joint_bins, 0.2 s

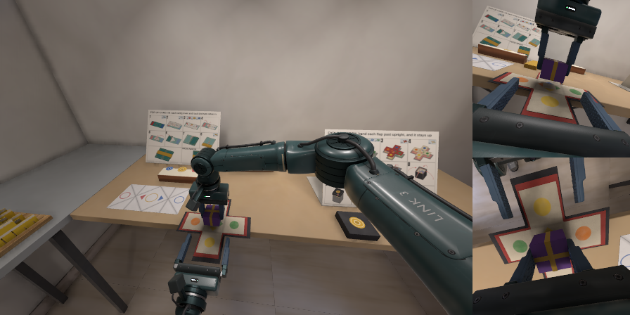R joints 96 1 -106 73 99 -77 -100, 483 49 853, 2 -1 -100, 17 99 -1, 52. L joints 16 34 -77 115 -74 -66 -81, 412 62 821, 98 -18 9, -18 -98 2, 110. Torso joints 325. Base. Camera 120 -6 1278, 86 -6 -50, -6 -100 0

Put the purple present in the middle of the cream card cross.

128 127 128 127 128 127 127 108 128 128 128 128 128 128 128 255 128 128 128 128
